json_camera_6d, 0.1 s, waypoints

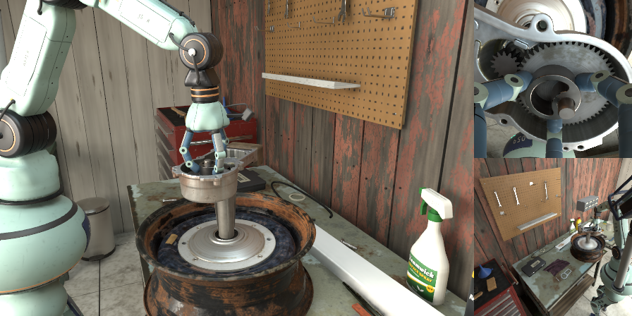R -59 19 807, 5 95 32, -52 30 -80, 48, tips 0 -32 147, 26 18 146, -26 17 145. Base. Camera 610, -3 -95 -30
{"arm": {"position": [-0.059, 0.019, 0.807], "rotation": [0.852, 0.126, -0.508, -0.521, 0.301, -0.799], "gripper": 0.048, "thumb": [0.000, -0.032, 0.147], "index": [0.026, 0.018, 0.146], "middle": [-0.026, 0.017, 0.145]}, "base": [0.000, 0.000, 0.000]}

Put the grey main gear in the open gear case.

{"arm": {"position": [-0.060, 0.020, 0.807], "rotation": [0.854, 0.127, -0.505, -0.518, 0.302, -0.800], "gripper": 0.033, "thumb": [-0.001, -0.003, 0.133], "index": [-0.009, -0.004, 0.124], "middle": [0.013, -0.004, 0.117]}, "base": [0.000, 0.000, 0.001]}
